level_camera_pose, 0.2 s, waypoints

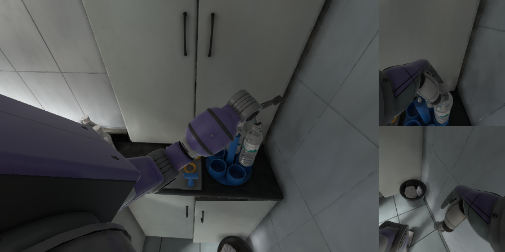R 248 840 -143, -28 96 5, 80 20 57, 25, tips 15 19 125, 15 75 126, 7 44 74, -10 40 66. L 263 376 455, 56 83 2, 4 0 -100, 14, tips 15 -25 124, 15 -64 125, 6 -45 63, -10 -44 55. Base. Head 40 40. Camera 1445, 0 64 76, 100 0 0
R562710214472596505580520557025t500500500i500500500m500500500r500500500 L566594364556583502504500400014t500500500i500500500m500500500r500500500 B500500500 E500500

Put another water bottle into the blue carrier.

Rr500500499 L566594364557582502504500400000t505464485i507536482
